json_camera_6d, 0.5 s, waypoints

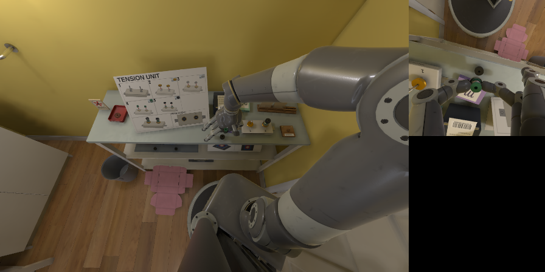R 106 -28 724, 0 44 90, -98 16 -9, 19, tips 0 -24 159, 30 102 173, 0 19 160, -30 104 173. Camera 714, 0 -44 -90
{"arm": {"position": [0.106, -0.028, 0.724], "rotation": [0.184, 0.882, -0.434, -0.983, 0.163, -0.085], "gripper": 0.019, "thumb": [0.000, -0.024, 0.159], "index": [0.030, 0.102, 0.173], "middle": [0.000, 0.019, 0.160], "ring": [-0.030, 0.104, 0.173]}}

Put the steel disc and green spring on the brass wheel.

{"arm": {"position": [0.167, -0.064, 0.709], "rotation": [0.514, 0.768, -0.383, -0.858, 0.457, -0.236], "gripper": 0.005, "thumb": [0.000, -0.015, 0.154], "index": [0.030, 0.099, 0.175], "middle": [0.000, 0.006, 0.153], "ring": [-0.030, 0.095, 0.176]}}
